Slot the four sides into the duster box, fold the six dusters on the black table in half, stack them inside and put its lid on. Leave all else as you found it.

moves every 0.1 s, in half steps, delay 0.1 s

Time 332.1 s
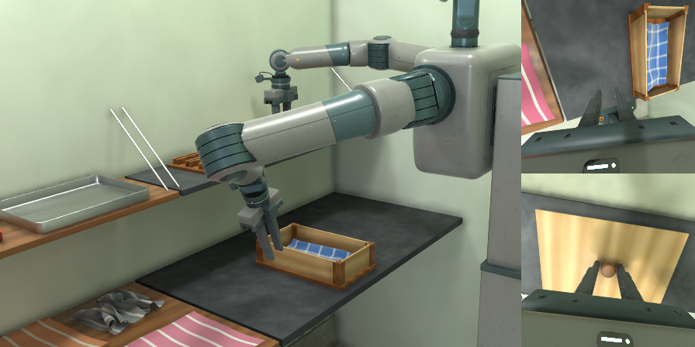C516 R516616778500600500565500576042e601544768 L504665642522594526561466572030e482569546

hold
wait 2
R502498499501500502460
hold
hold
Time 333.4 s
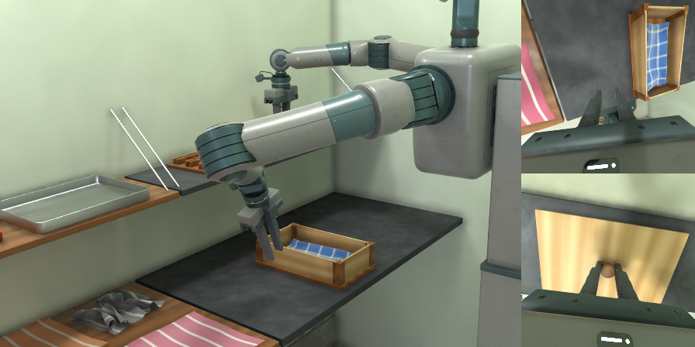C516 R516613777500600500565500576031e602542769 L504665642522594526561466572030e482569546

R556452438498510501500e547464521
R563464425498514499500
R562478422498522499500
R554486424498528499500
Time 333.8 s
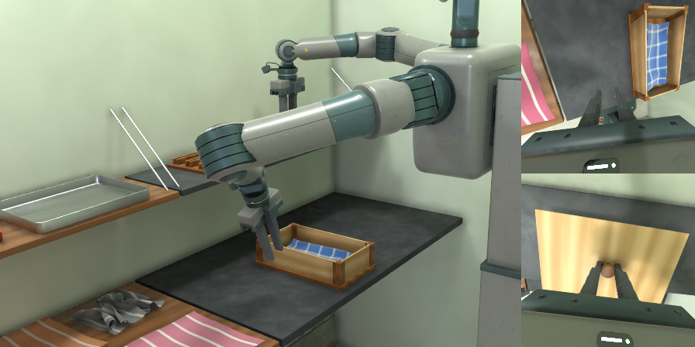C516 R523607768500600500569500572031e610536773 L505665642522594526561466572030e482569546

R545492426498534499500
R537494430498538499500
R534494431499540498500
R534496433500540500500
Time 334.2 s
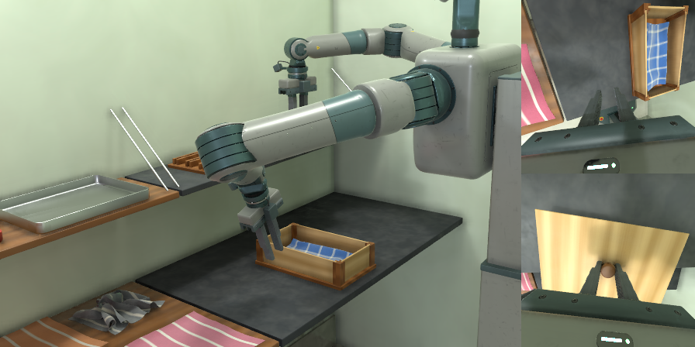C516 R530606757500600500581500559031e614535774 L504665642522594526561466572030e482569546

R535496435500540500500
R535496435498540501500e508484500
R535496435498540501500
R533494436498540501500
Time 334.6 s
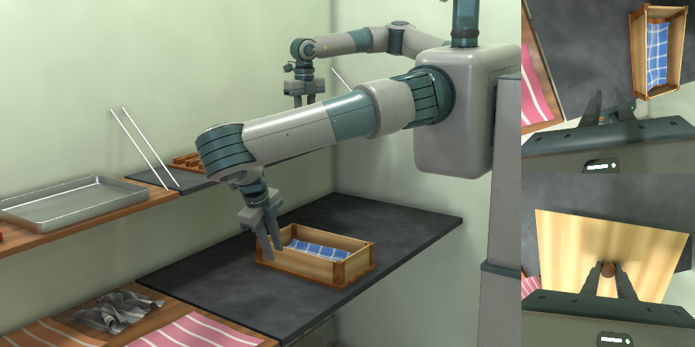C516 R535606747500600500592500539031e616532774 L504665642522594526561466572030e482569546

R532494434500540500500
R532494434499540498500
R532496434499540498500
R533496436499540498500
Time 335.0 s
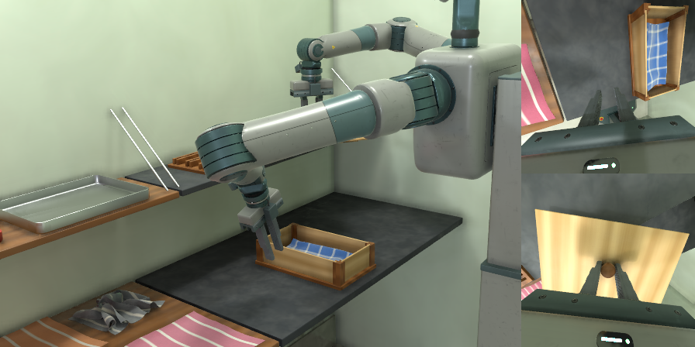C516 R539605737500600500598500518031e616530774 L504665642522594526561466572030e482569546

R533496436500542500500
R532496434498542501500
R530500432498540501500
R525502431498540501500
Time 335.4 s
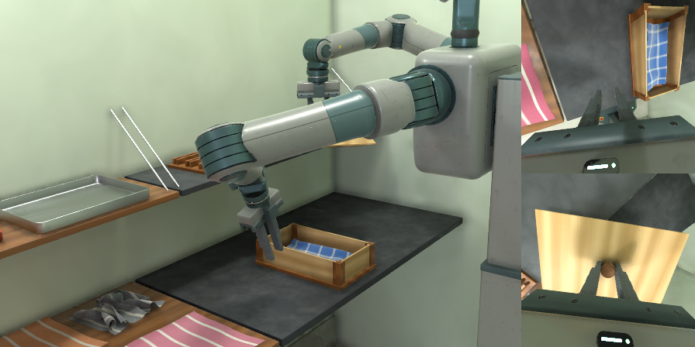C516 R544605727500600500600500495031e615527773 L504665642522594526561466572030e482569546

R523504430500540500500e473484482
R521506430500540500500e470484481
R521506430499540498500e467480478
R520506428500540500500
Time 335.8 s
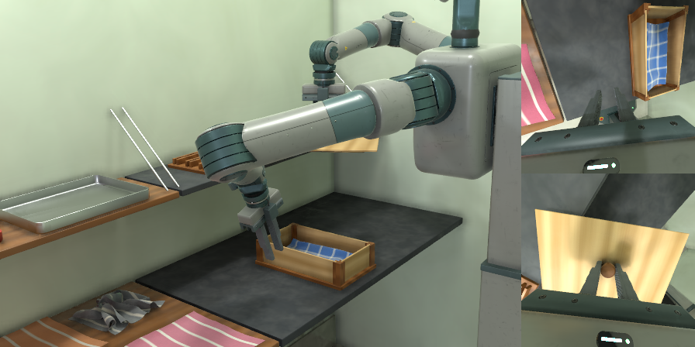C516 R547607714500600500596500471031e611525770 L504665642522594526561466572030e482569546

R520506428500540500500
R521508430500540500500
R518516433498538501500
R513528441498534501500
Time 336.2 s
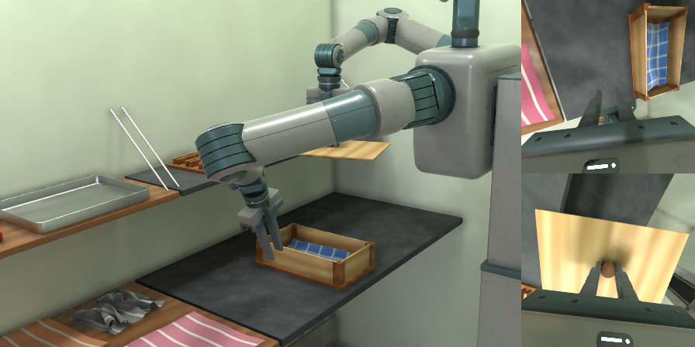C516 R550608705500600500588500453031e605522766 L504665642522594526561466572030e482569546

R506550451498528501500
R498572461500520500500 L502498501
R490590471500516500500
R488602476500512500500e450566484
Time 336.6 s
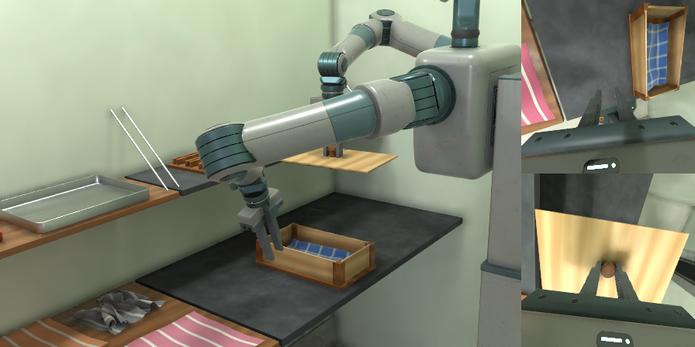C516 R550616697500600500580500440031e598527763 L504665642522594526561466572030e482569547

R485608483500510500500e455574487
R482610488e460576488
R479610497500504500500e466578490
R473608507e473578493
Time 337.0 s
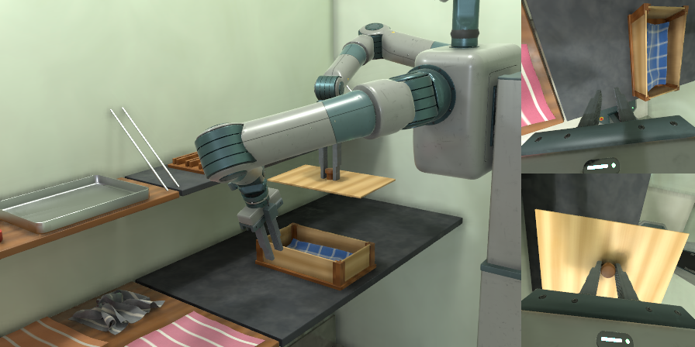C516 R547634695501600500577499436031e591539761 L504665642522594526561466572030e482569547

R469606516501502502500e480578493
R466606521e484580494
R467606523e483576492
R467604525e484578488
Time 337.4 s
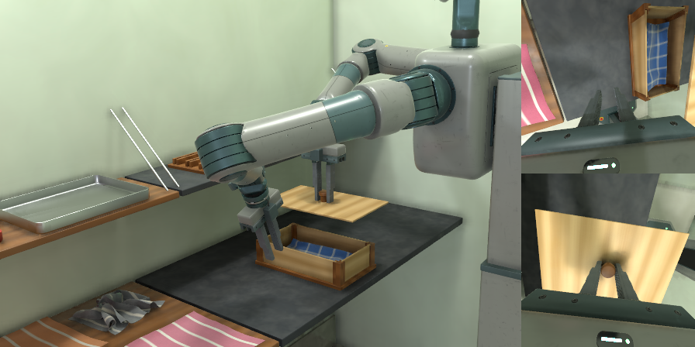C516 R542651697500600500576500435031e588551759 L504666642522594526561466572030e482570547

R473600522e486572487
R478592518e488566487
R485576512
R492556508
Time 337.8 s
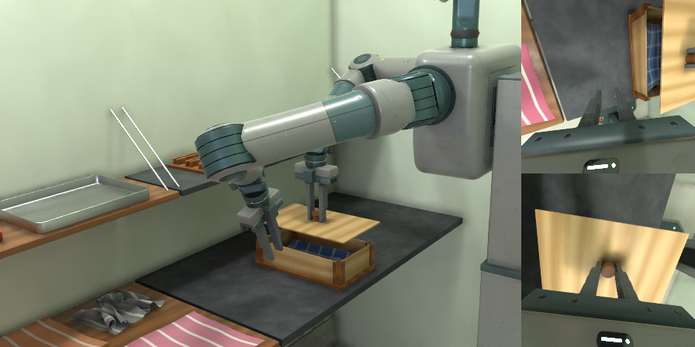C516 R537667700500600500576500435031e586561757 L504665642522594526561466572030e482569547

R497532505
R501514502
hold
hold
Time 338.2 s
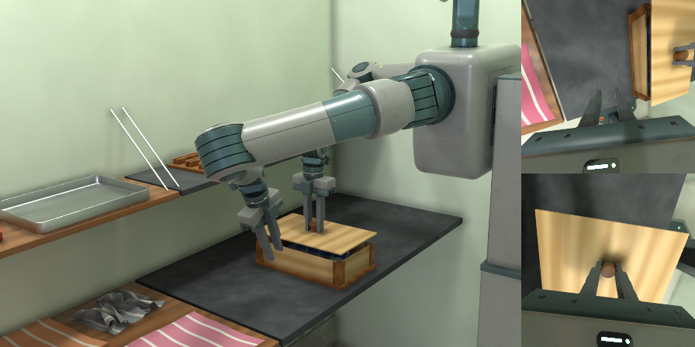C516 R536673701500600500576500435031e586565757 L504665642522594526561466572030e482569547

hold
R502496501
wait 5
R502500499
R502502499
R502506499
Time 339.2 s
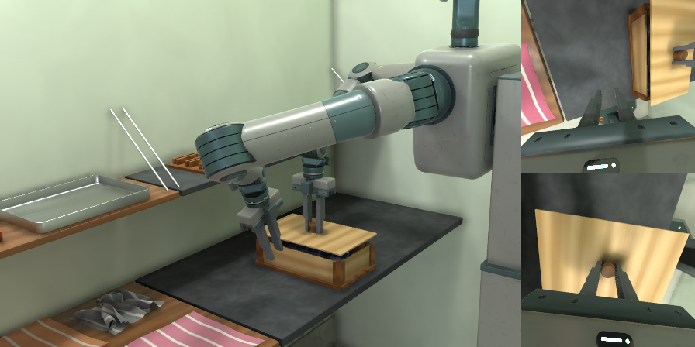C516 R536673701500600500576500435031e586565757 L504665642522594526561466572030e482569547

R502510499500502500500
R502512499
R502512499
R502510499
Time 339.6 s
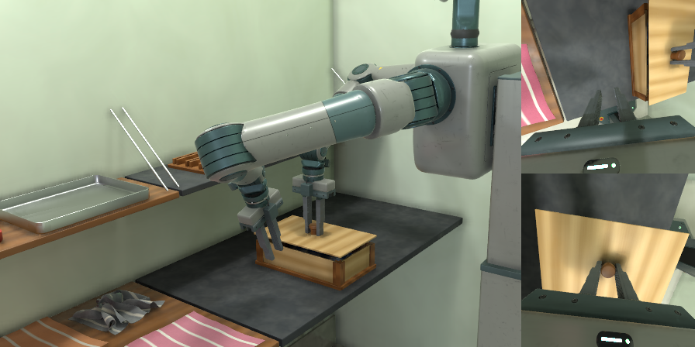C516 R536675701500600500576500435031e585567756 L504665642522594526561466572030e482569547

hold
R502502499
hold
hold
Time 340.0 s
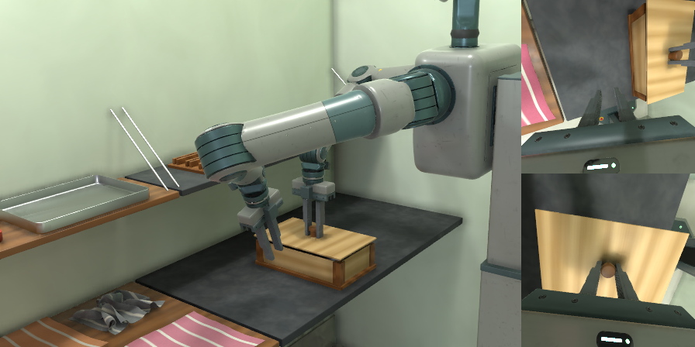C516 R536677701500600500576500435031e585568756 L504665642522594526561466572030e482569547

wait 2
R504498501
R504500501
R504502501
R502504499
R502504499
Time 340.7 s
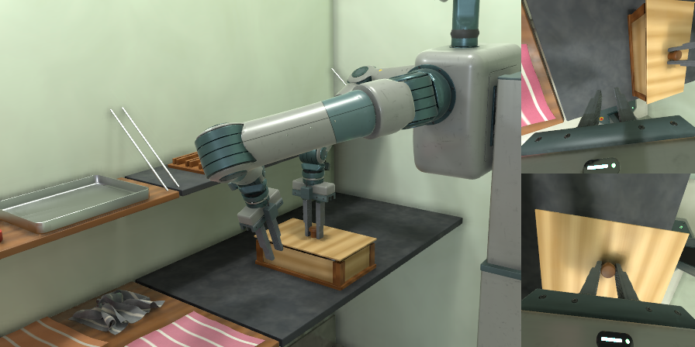C516 R536677701500600500576500435031e585568756 L504665642522594526561466572030e482569547

hold
R502502499
R502502499
R504504499
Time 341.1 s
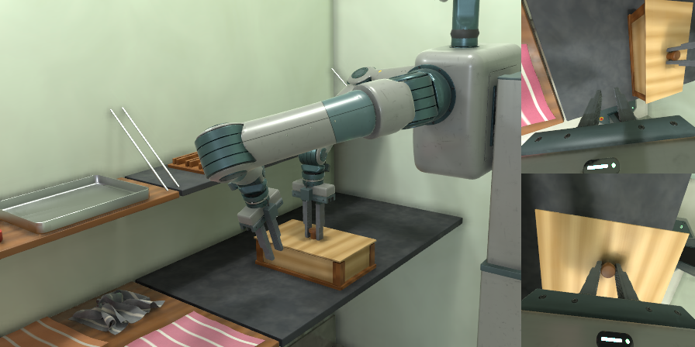C516 R536678701500600500576500435031e585569756 L504665642522594526561466572030e482569547

hold
R502502501
R502502501
R502504501
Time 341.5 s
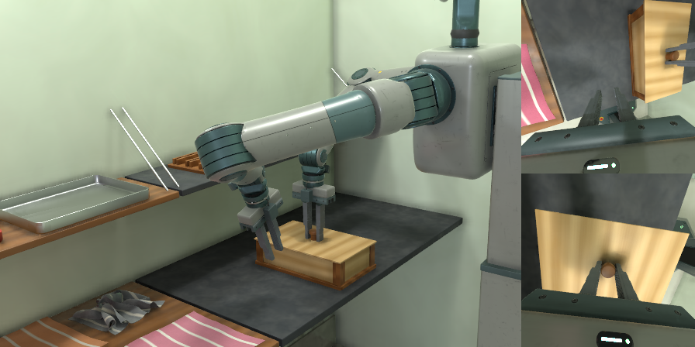C516 R536679701500600500576500435031e585570756 L504665642522594526561466572030e482569547

hold
R502504499
R504506499
R502496499
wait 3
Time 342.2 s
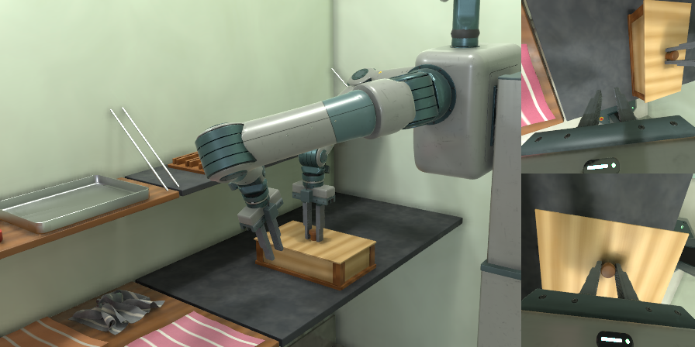C516 R536679701500600500576500435031e585570756 L504666642522594526561466572030e482569547

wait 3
R504502499
R504508499
R504512499
R504514499
hold
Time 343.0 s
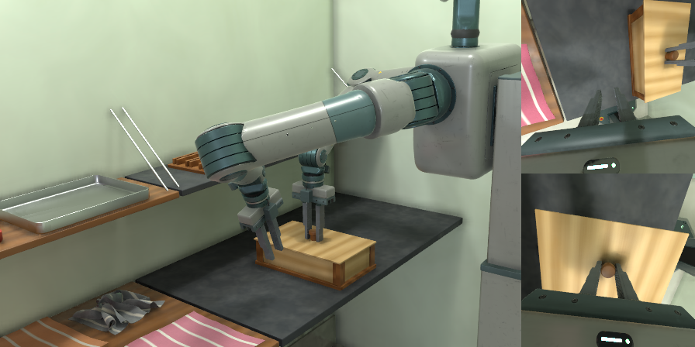C516 R536679701500600500576500435031e585570756 L505665642522594526561466572030e482569547

R504512501
R504510501
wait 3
R504508501
hold
hold
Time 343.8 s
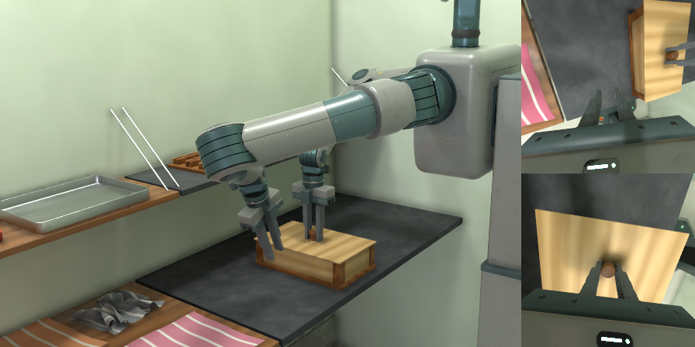C516 R536679701500600500576500435031e585570756 L504665642522594526561466572030e482569547

R502498499
hold
hold
hold
R504496499
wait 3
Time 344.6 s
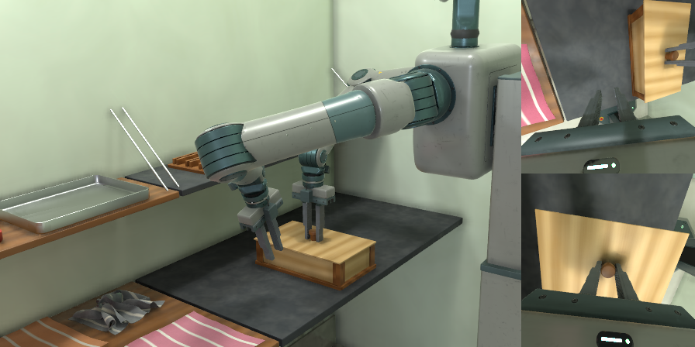C516 R536679701500600500576500435031e585570756 L504665642522594526561466572030e482569547

R502498501500500500525
hold
hold
hold
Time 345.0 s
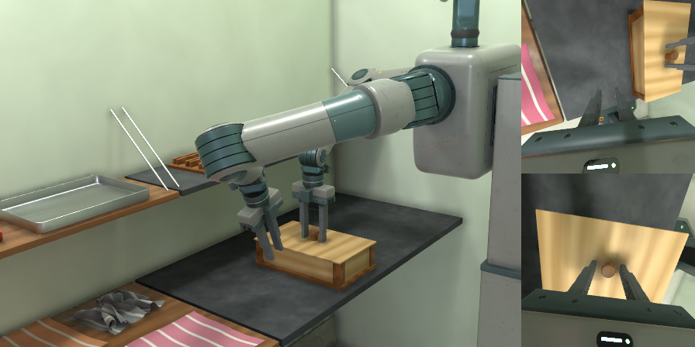C516 R536679701500600500576500435056e585570756 L504665642522594526561466572030e482569547

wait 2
R504484499500500500505 L504496499500500500506
R504466501498500501513 L505492497500500500518
R507434502498498501500 L507488494
R514412507500494500510 L508484492500500500513
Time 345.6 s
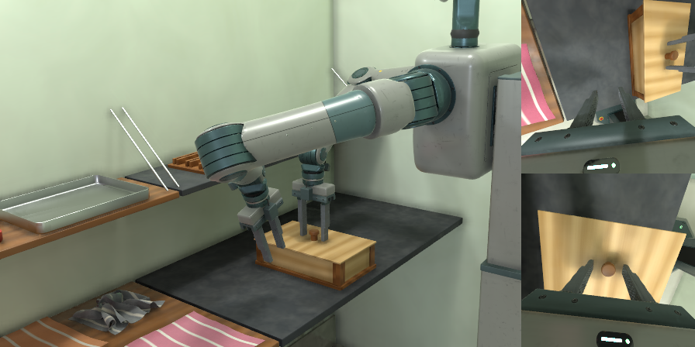C516 R536675701500600500576500435069e586567757 L505665642522594526561466572048e482569546

R533404516500486500500 L510482489
R554410525500476500511 L511480487500500500512
R576422536500468500500e559434551 L510478485
R588432545500460500509e571436552 L512476484500500500511e506492490
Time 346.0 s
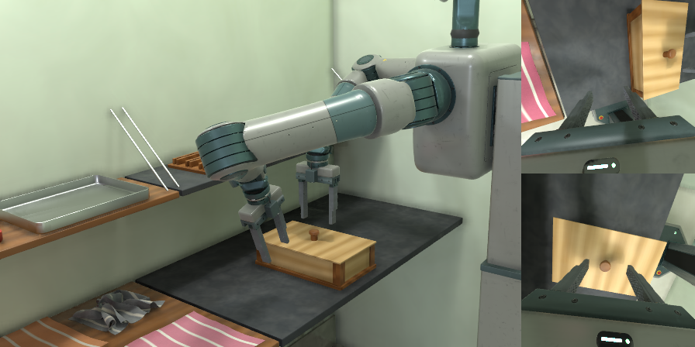C516 R542661704500600500582500443090e592557763 L506662640522594526560466572073e483568544

R596438549500456500500 L512476484
R600444548499454498503 L512478482500500500507
R601452548499454498500 L510478483
R603462547499454498503 L512478484500500500506
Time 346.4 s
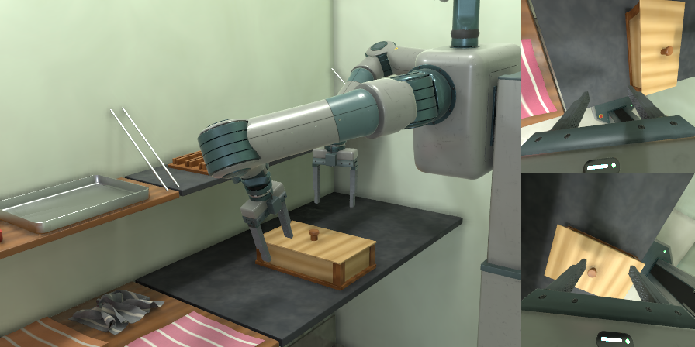C516 R556652712499600500593501464102e605548771 L507659637522594526560466572091e484566540

R603472547499454498500e596466543 L511480487
R603476547500454500500e599470538 L511480487500500500506
R603480545500454500500e600472534 L512482489
R602480543500454500504 L511482487500500500505
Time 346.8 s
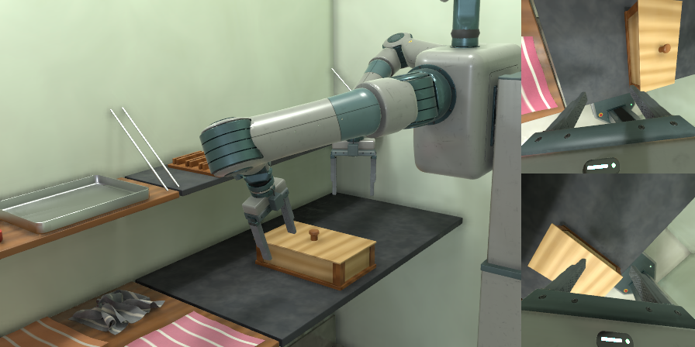C516 R572648719499600499599501489105e621543778 L508656635522594526560466572103e485565538

R598482541499458498500 L510482489
R589482539499462498500e603496523 L508484490
R572486531501468498500 L508486492
R556490523502476499500 L506490492
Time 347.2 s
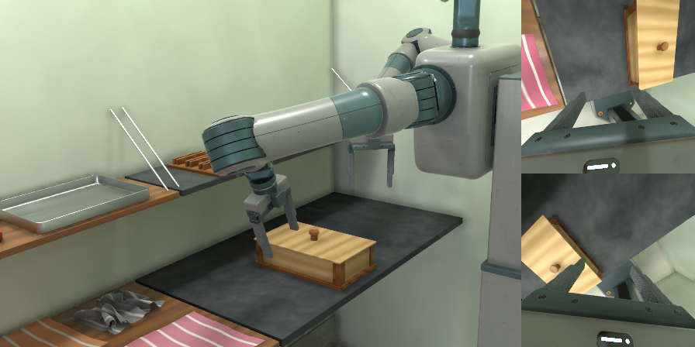C516 R586646726500600499599501510109e638541783 L510654634522594526560466572108e486564536

R535494514502484499500
L501496498500500500503
hold
R504498501
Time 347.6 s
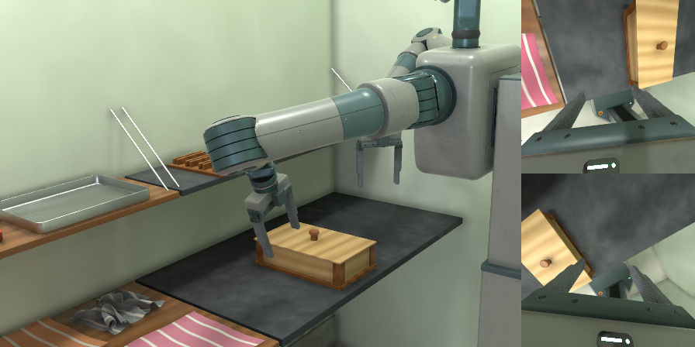C516 R590645727500600500598500517109e643541783 L510653633522594526560466572111e487564535

hold
hold
hold
hold
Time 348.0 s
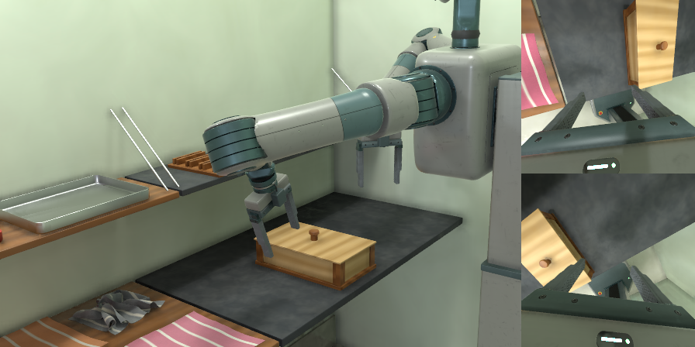C516 R590645728500600500598500517109e643541783 L510653633522594526560466572111e487564535

hold
hold
hold
hold
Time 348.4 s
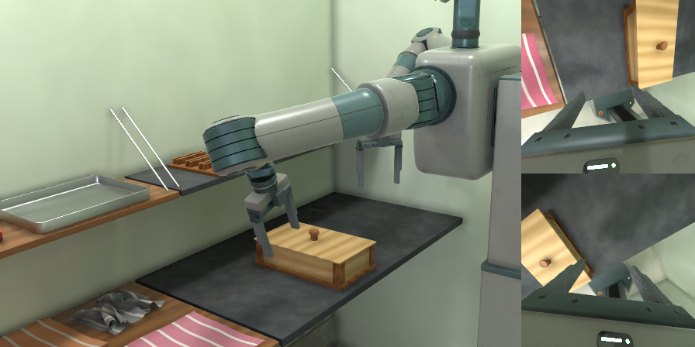C516 R590645728500600500598500517109e643541783 L510653633522594526560466572111e487564535

done
